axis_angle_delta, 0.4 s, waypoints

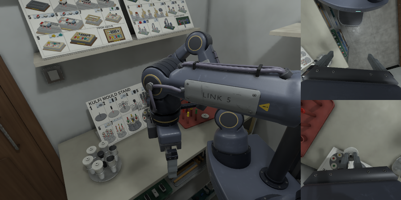R 358 -496 147, -1 0 -100, 44 90 -1, 16. L 377 24 376, 0 0 -100, 0 100 0, 110. Base. Camera 424 317 727, -5 -86 -51, -99 11 -9

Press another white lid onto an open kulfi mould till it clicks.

right position: 12.1 9.9 0.1; rotation: 0.03 -0.31 -0.95 1.3; gripper: 0.0
left position: 0.0 0.0 0.0; rotation: -0.90 -0.43 0.02 0.1
base: 0.0 0.0 0.0
